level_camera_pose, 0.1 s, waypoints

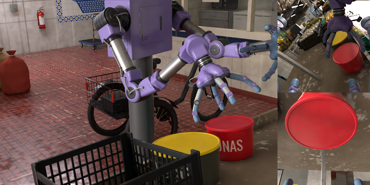R 325 464 1265, 40 82 -41, 91 -40 11, 195, tips 0 -129 165, 129 0 166, 0 129 166, -129 0 166. L 524 301 1448, -72 7 -69, -69 -2 72, 195, tips 0 110 179, 110 0 179, 0 -110 179, -110 0 179. Camera 1488, -1 30 95, 100 4 0
R581616566540582459591460511195t500500500i500500500m500500500r500500500 L631575612428507431431498572195t500500500i500500500m500500500r500500500

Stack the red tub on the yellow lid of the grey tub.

R584631562533588465594468508195t500501500
